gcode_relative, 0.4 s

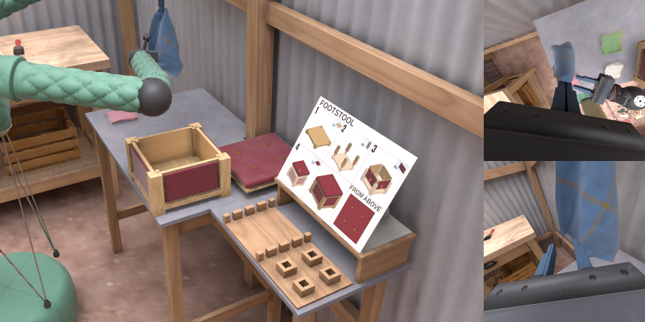R 766 129 279, 46 85 -25, 88 -47 -1, 33. L 854 157 449, 0 0 -100, -50 -86 0, 2. Base. Camera 44 -1941 1103, 42 74 -53, 87 -49 1

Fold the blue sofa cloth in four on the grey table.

T1 G91 G1 X16.5 Y30.6 Z-4.6 A0.1 B-0.1 C0.5 S30.2
T2 G91 G1 X0.1 Y0.8 Z-0.2 A0.0 B0.0 C0.0 S0.7
